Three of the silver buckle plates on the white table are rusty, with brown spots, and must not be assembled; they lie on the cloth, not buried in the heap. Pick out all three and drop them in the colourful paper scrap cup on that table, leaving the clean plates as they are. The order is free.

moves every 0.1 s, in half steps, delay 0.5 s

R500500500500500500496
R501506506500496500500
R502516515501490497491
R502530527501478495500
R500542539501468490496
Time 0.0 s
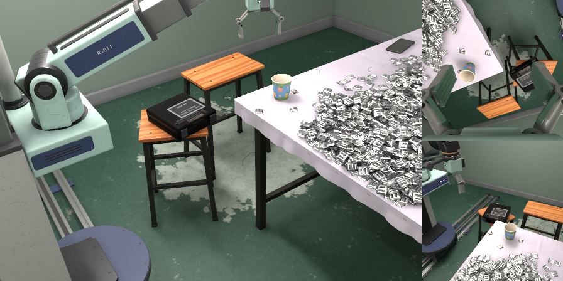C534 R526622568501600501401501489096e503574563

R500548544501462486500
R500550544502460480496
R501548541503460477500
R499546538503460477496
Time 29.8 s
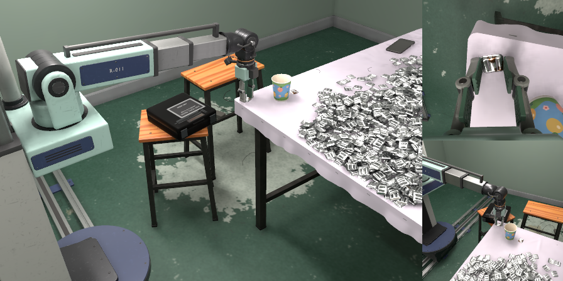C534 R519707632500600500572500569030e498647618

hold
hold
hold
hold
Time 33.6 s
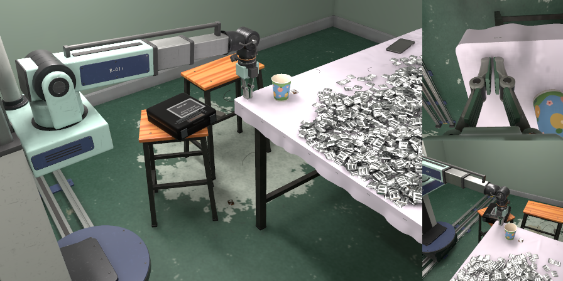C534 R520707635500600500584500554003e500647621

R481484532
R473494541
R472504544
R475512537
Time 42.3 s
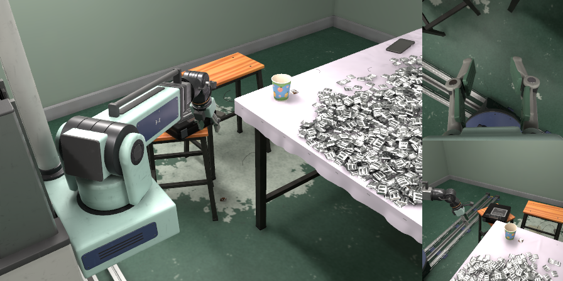C534 R483711587512594532593500464048e467652546

R500556500e500556500
R500554500e500554500
R500556500e501554502
R500552500e500552500
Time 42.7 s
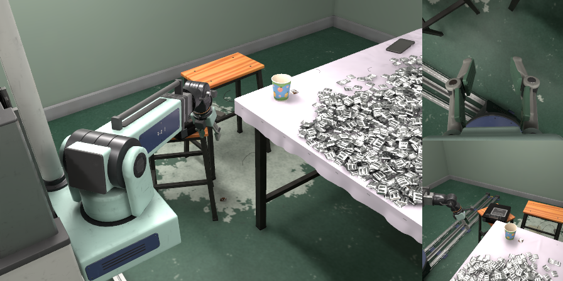C534 R483721587512594532593500464048e467661546

R500550500e500550500
R500548500e500548500
R500548500e500548500
R500548500e500548500
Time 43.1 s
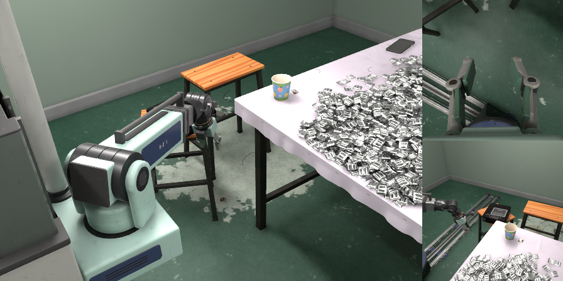C534 R483731587512594532593500464048e467671546

R500548500e500548500
R500548500e500548500
R500548500e500548500
R500548500e500548500
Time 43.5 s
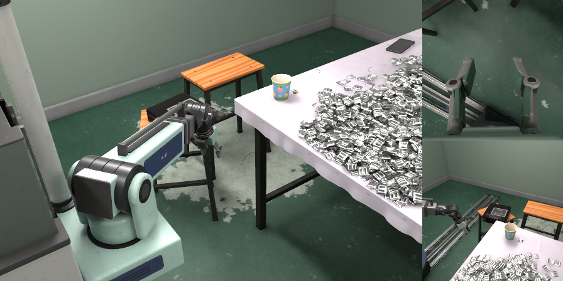C534 R483740587512594532593500464048e467680546

R500546500e500546500
R500546500e500546500
R500548500e500548500
R500550500e500550500
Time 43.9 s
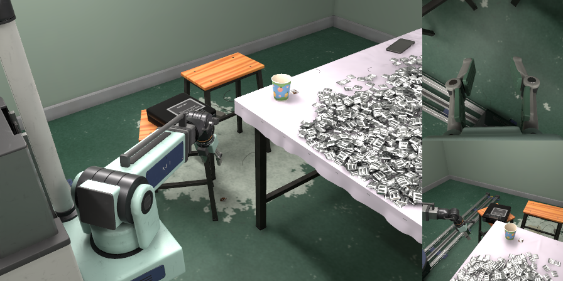C534 R483748587512594532593500464048e467689546

R500550500e500550500
R500548500e500548500
R500544500e500546500
R500548500e500548500
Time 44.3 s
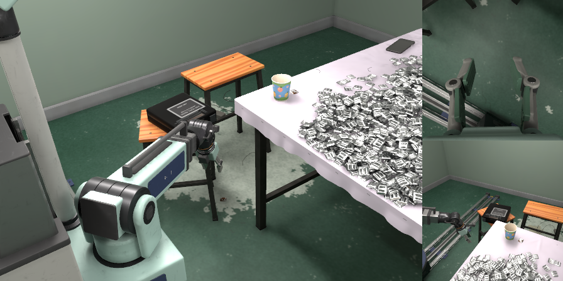C534 R483756587512594532593500464048e467697546

R500550500e500550500
R500550500e500550500
R500550500e500550500
R500548500e500550500
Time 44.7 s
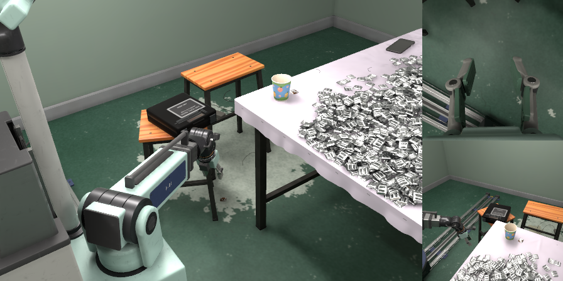C534 R483765587512594532593500464048e467705546

R500554500e500554500
R500554500e500554500
R500552500e500552500
R500550500e500550500
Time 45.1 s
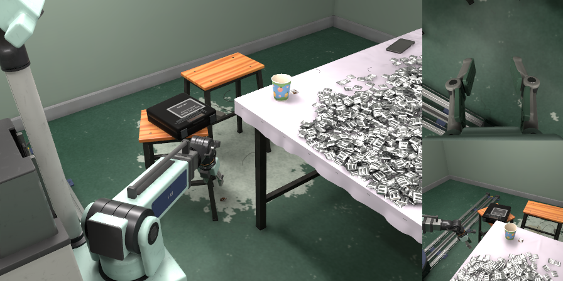C534 R483773587512594532593500464048e467714546

R500550500e500550500
R500552500e500552500
R500552500e500552500
R500552500e500552500
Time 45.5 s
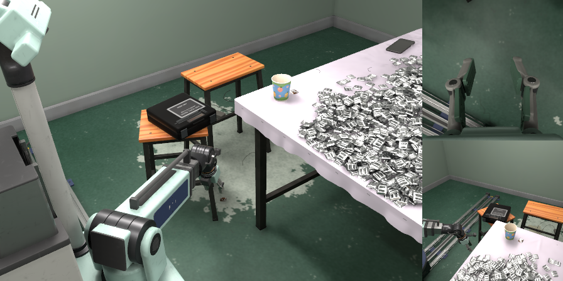C534 R483783587512594532593500464048e467723546

R500552500e500552500
R500550500e500552500
R500548500e500548500
R500542500e500542500
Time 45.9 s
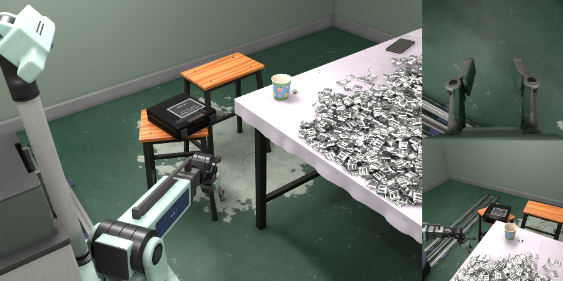C534 R483791587512594532593500464048e467732546

R500534500e500536500
R500526500e500528500
R500518500
hold
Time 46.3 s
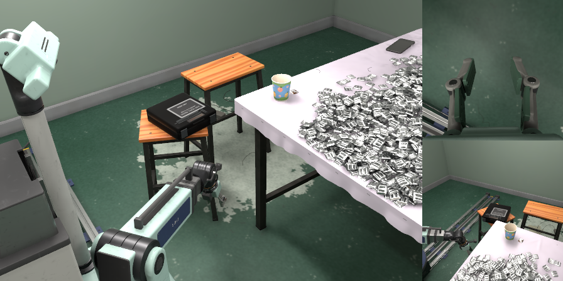C534 R483800587512594532593500464048e467741546

hold
hold
hold
R506516515
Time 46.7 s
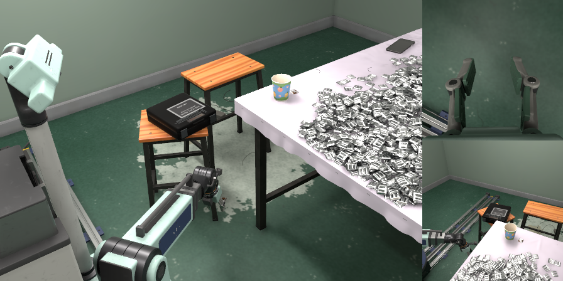C534 R483806587512594532593500464048e467747546

R513532531
R523554561
R531570582
R537580596
R541580603
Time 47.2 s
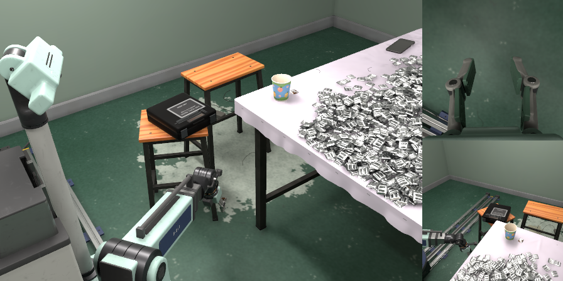C534 R483807587512594532593500464048e467748546

R540578606
R542574610
R542570610
R543568611
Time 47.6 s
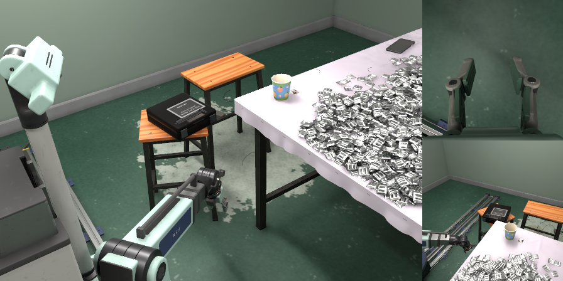C534 R486814596512594532593500464048e470755555

R542564614
R542562614
R543560616
R541558615500498500500
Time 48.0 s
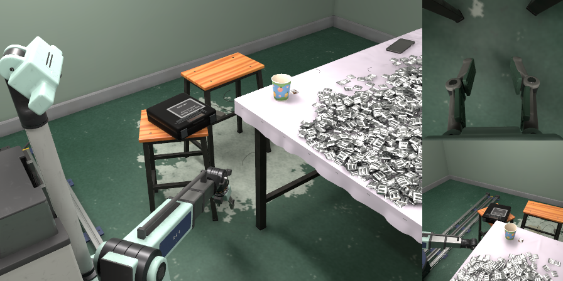C534 R493828614512594532593500464048e478767574

R528550606500488500500
R514540593500476500500
R502530575500464500500
R492524562500456500500
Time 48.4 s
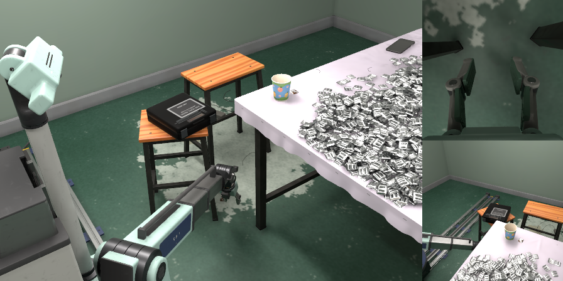C534 R500839634512594532593500464048e485778593

R485520550500454500500
R484516544500452500500
R481516539502452499500
R481514536502452499500
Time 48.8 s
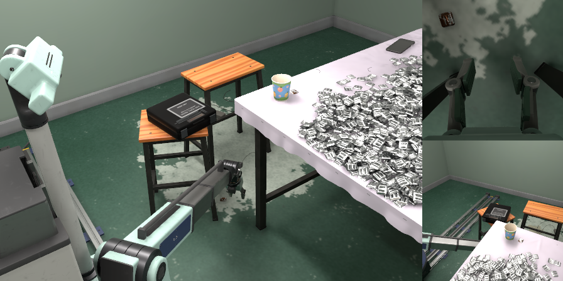C534 R506848653510594532595500470048e492787612

R481516532501454502500
R482514529501454502500
R482514524500452500500
R481514523500452500500
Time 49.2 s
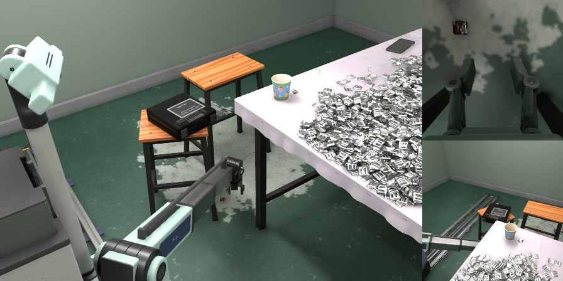C534 R504852662501594534600500496048e495791621

R481514520500452500500
R481514520500454500500
R484514516500452500500
R484516516500452500500
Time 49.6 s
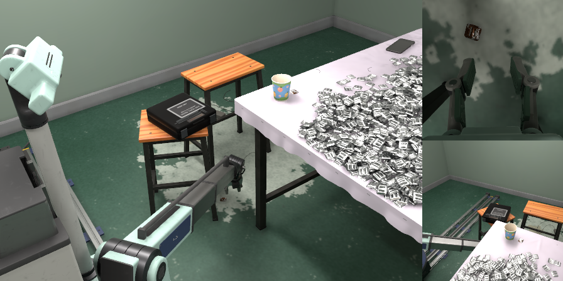C534 R501855668492594533597500524048e497793627

R486516512500452500500
R486516512500454500500
R488516511500454500500
R490516510500454500500
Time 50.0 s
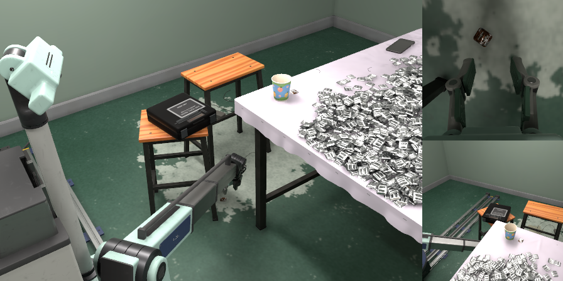C534 R497857672483594529586500551048e499796633

R493518508500452500500
R493520508498452501500
R494522510498452501500
R495526512500454500500
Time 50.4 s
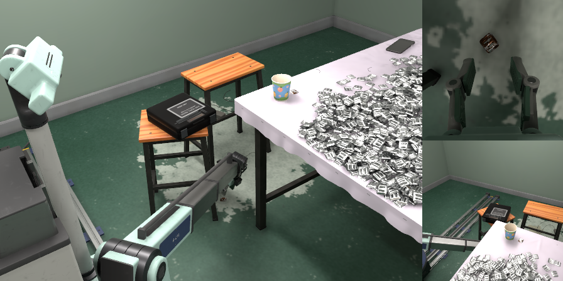C534 R495860674475594523568500573048e501798639

R497526511500460500500
R498526508500466500500
R496522505500474500500
R497518502500482500500
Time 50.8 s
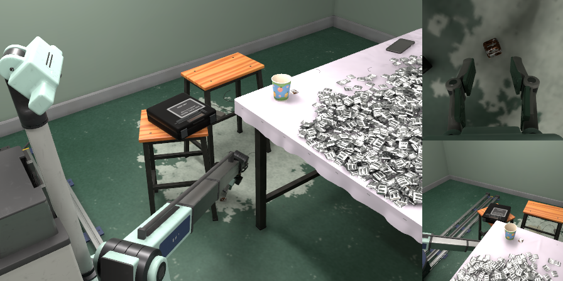C534 R493863676470594515545500589048e502801645

R497512502
hold
hold
hold
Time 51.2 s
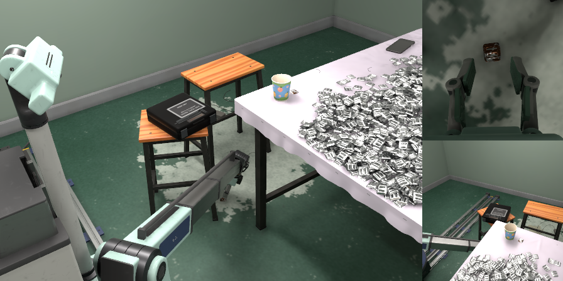C534 R493867678467594507521500598048e504805652

R500500500500500500496
R497502499
R493506500500502500500
R491510501
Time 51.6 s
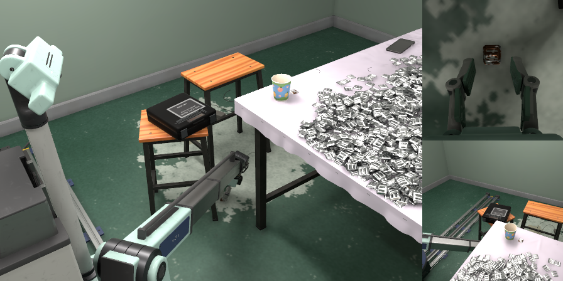C534 R492870678466594504513500599048e503808654

R491510501500504500500
R491510501500504500500
R490510499500504500500
R488510500500504500500
R491510501
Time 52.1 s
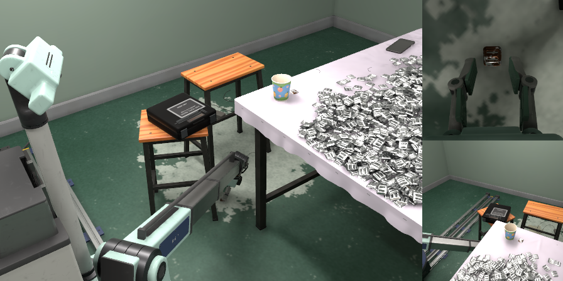C534 R491870678466594504514500599044e503808654

R494512501
R496514500
R496512500
R497510499
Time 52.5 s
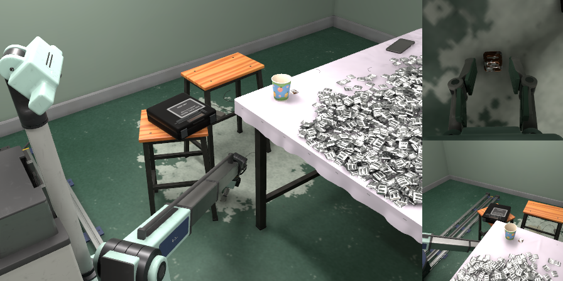C534 R490872678466594505516500599044e501810653

R498510501
R500510500
R500508500
R500506500
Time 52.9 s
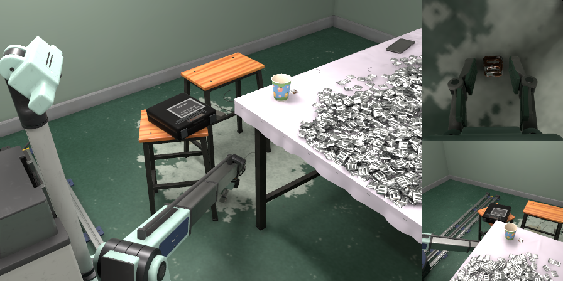C534 R488874678466594506517500599044e500812653

R500506500
R500508500
R500510500
R500500500
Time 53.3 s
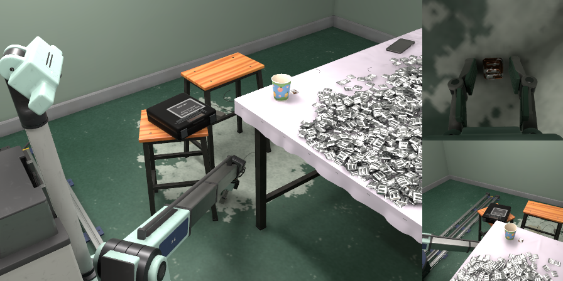C534 R488876678466594505517500599044e500813653

hold
hold
hold
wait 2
R500500500500500500479
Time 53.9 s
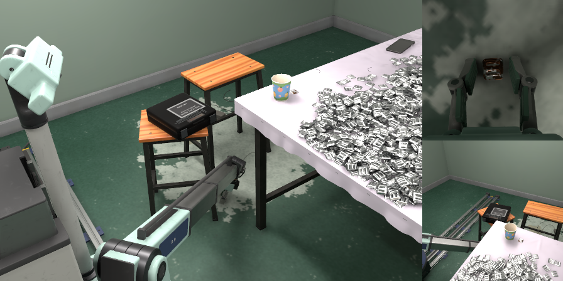C534 R488876678466594506517500599044e500814653

hold
hold
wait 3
R500502500500500500495
hold
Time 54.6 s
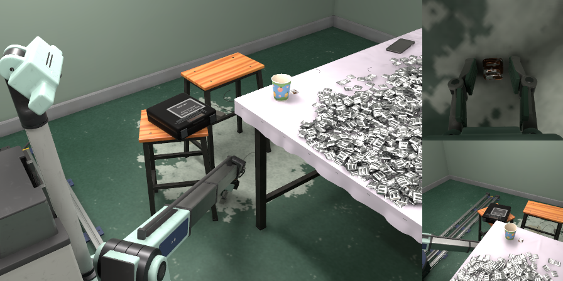C534 R488876678467594506517500599040e500814653

hold
R506490499500502500500
R513476499500508500500
R522458501500520500500
R525452504500534500500
R524452502500542500500
R520458498500546500500
R515466494500546500500
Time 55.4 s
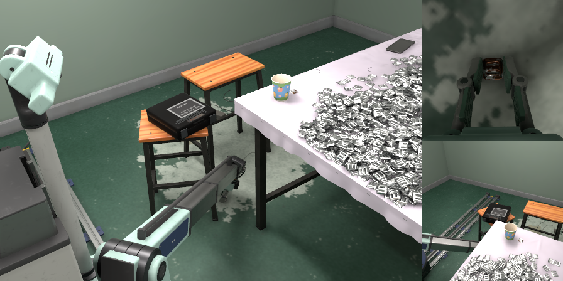C534 R489876678467594506517500598028e500813653

R513474490500546500500
R511478487500546500500
R513480486500546500500
R513482486502546499500
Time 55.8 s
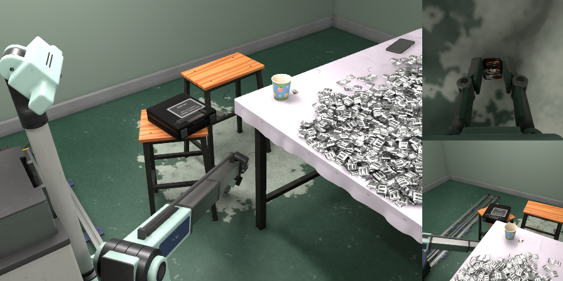C534 R493868679468594512536500593028e503807650

R514484485500546500500
R513486483500546500500
R515486482500546500500
R517488481500546500500
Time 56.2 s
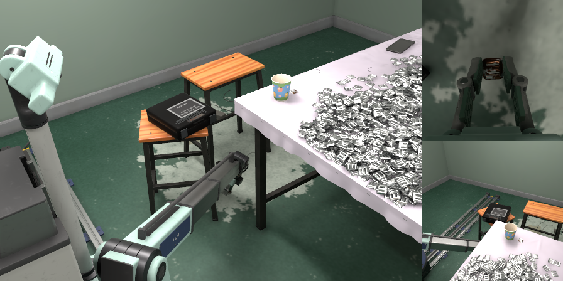C534 R495863677473594520561500580028e502801644

R518488478500546500500
R517488477500546500500
R517488474500546500500
R519488473500546500500
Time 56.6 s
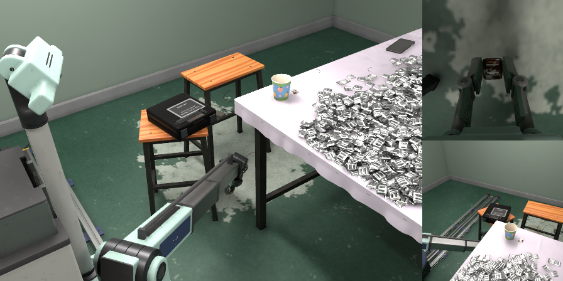C534 R497860674479594527580500560028e501799638

R520488470502546499500
R518486467500546500500
R518486462500546500500
R517486461500546500500
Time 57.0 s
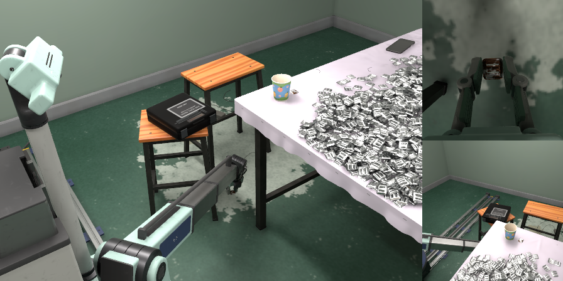C534 R500858671488594532594500535028e499796631

R516484456499546498500
R515484450499546498500
R512482445500544500500
R504476431500538500500
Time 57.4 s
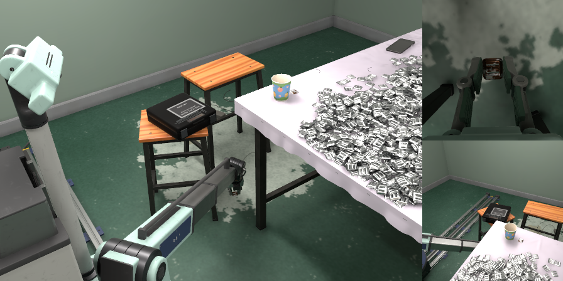C534 R504856665497594534600500508028e497794625

R493470416500530500500
R480460401500518500500
R468452392
R463444387
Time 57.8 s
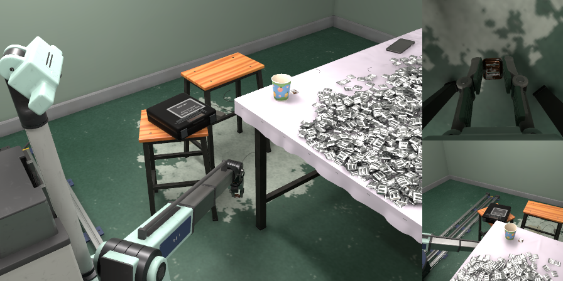C534 R506853657507594533598500481028e495792617

R462440386
R464436389
R463432392
R465426395
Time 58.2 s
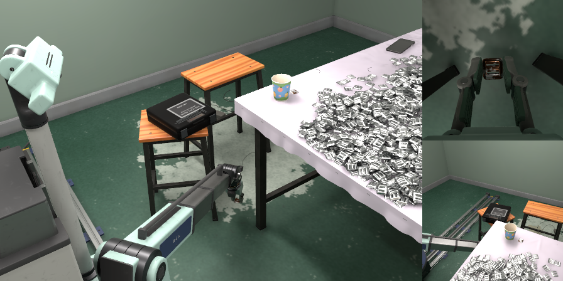C534 R505847642512594532594500465028e490787605

R466422397
R471416401
R473410405
R476404410
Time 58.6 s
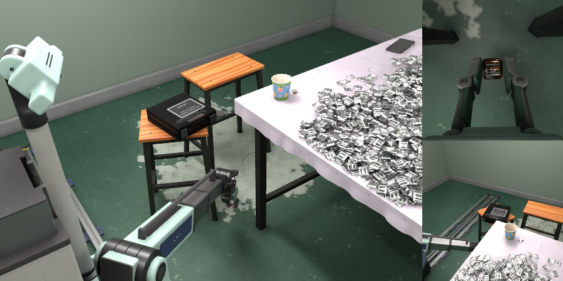C534 R499837623512594532593500464028e484777585

R478402418
R485410433
R489424449
R493452472
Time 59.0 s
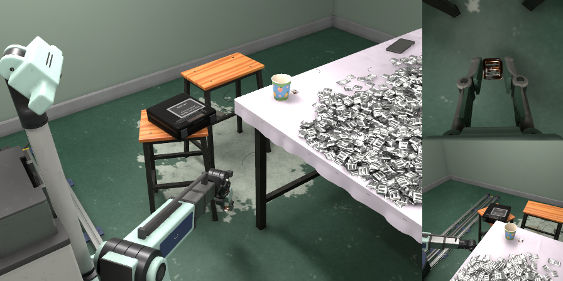C534 R493823605512594532593500465028e478764567

R497476486
R498494497
hold
hold
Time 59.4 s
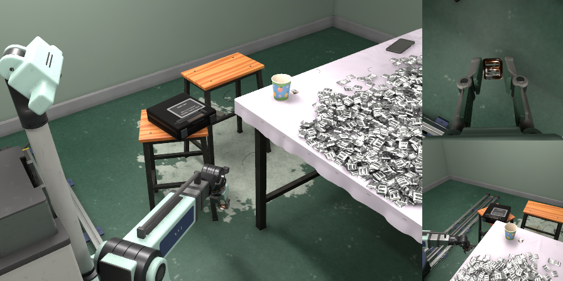C534 R490806591512594532593500464028e473750552

R500474496
R501444490502500499500
R502406483502500496500
R502384480504498495500
R504370479504490491500
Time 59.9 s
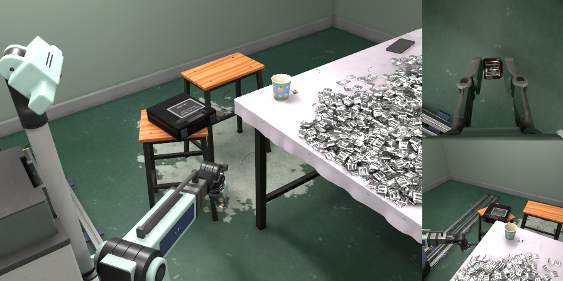C534 R489802589512594532593500464028e472745548

R506368483502478487500
R507366484500470484500
R511366487499464482500
R512368489496460481500
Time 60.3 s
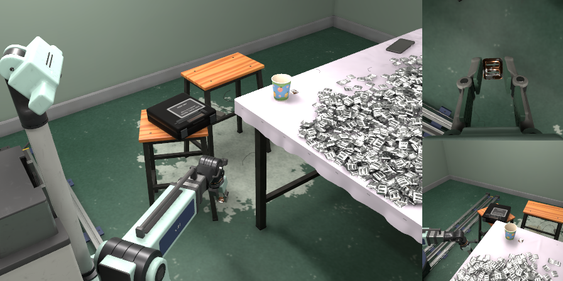C534 R489791587513594533593500465028e472738546

R515372489495458480500
R515376494495458480500
R516380496494458478500
R517384497493458479500
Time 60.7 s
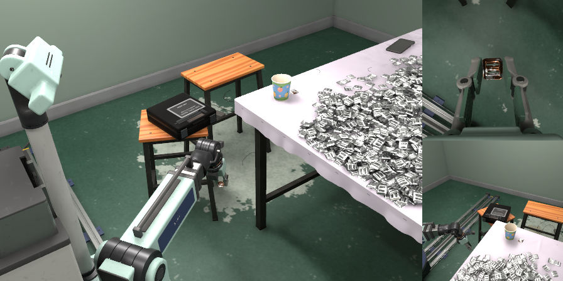C534 R490768584515592536597493477028e471721541

R520388498493458479500
R522392501494458481500
R523396503492458482500
R525398507491458480500
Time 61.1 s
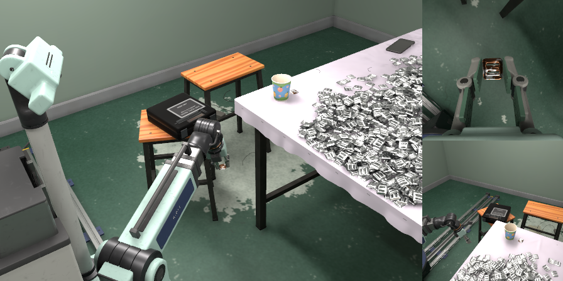C534 R492746582517591537598481501028e472703539

R526400508491458480500
R528402512491458480500
R530404513491458480500
R533408518489458481500
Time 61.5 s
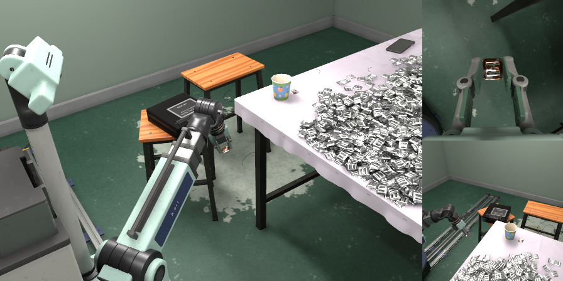C534 R496727582519590538592470526028e474687539

R537410520489458481500
R540412526489458481500
R544414528489458481500
R550420536488458484500
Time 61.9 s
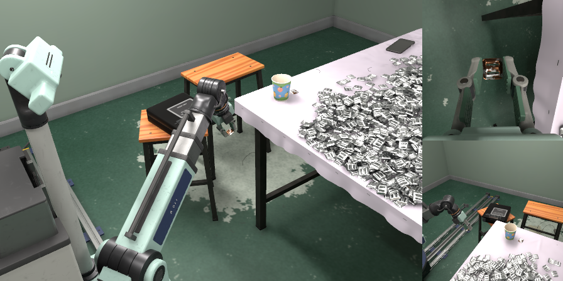C534 R500709583520590538578462550028e478672542

R555426540488458484500
R561436550488458484500
R564444556487460482500
R571456563487460482500
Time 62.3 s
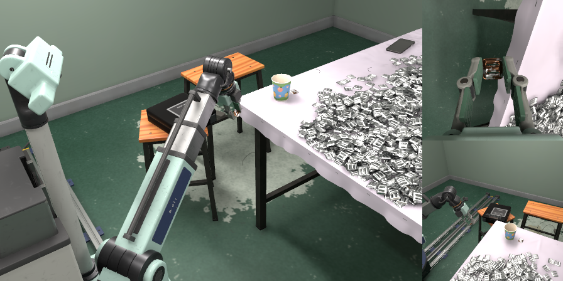C534 R506693587521590537558458570028e484657546

R575468570487458482500
R581484578487458485500
R583496584487458485500
R584512590488460486500
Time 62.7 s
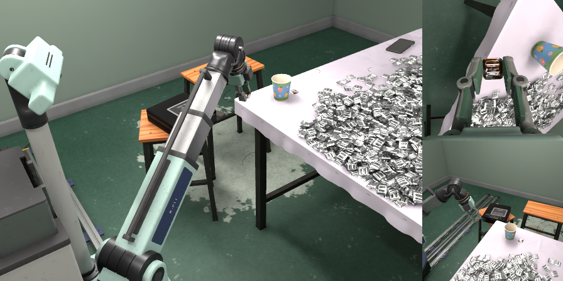C534 R516681594520591536534459585028e493645555

R583524593488460486500
R577532590487466489500
R566534580491474492500
R549528562493484495500
